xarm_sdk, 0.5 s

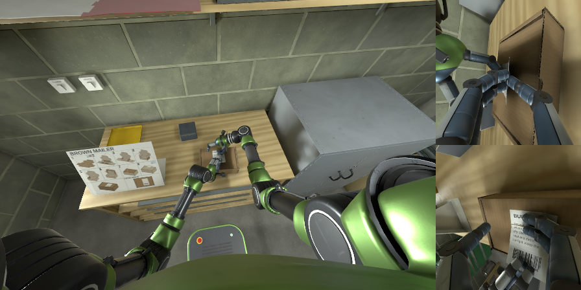R 586 -61 108, 5 49 -87, -8 -87 -49, 54, tips 0 -39 145, 12 31 145, -12 32 145. L 504 -78 111, 73 -50 -46, -52 3 -85, 0, tips 0 4 145, 12 -7 146, -12 -7 146. Base. Head -9 57. Camera 99 -12 926, 54 -8 -84, -15 -99 0
right.set_servo_cartesian([585.9, -61.1, 108.3, -150.8, -0.3, -5.1])
right.set_gripper_position(361)
right.move_thumb(0.0, -39.1, 145.3)
right.move_index(11.5, 31.1, 144.7)
right.move_middle(-11.5, 32.0, 144.9)
left.set_servo_cartesian([504.4, -78.5, 111.0, -118.6, -14.0, -117.0])
left.set_gripper_position(0)
left.move_thumb(0.0, 4.4, 145.1)
left.move_index(11.5, -6.5, 146.0)
left.move_middle(-11.5, -6.7, 145.9)
base.move(0.0, 0.0, 0.0)
head.move(-8.6, 56.8)

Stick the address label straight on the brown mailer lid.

right.set_servo_cartesian([584.8, -58.9, 98.5, -150.0, 0.1, -5.0])
right.set_gripper_position(475)
right.move_thumb(0.0, -39.0, 145.3)
right.move_index(11.5, 49.0, 148.2)
right.move_middle(-11.5, 47.8, 148.3)
left.set_servo_cartesian([506.8, -79.0, 115.0, -118.7, -14.0, -117.1])
left.move_thumb(0.0, 7.4, 145.4)
left.move_index(11.5, -9.9, 146.3)
left.move_middle(-11.5, -10.1, 146.1)
base.move(0.0, 0.1, 0.0)
head.move(-8.5, 56.8)
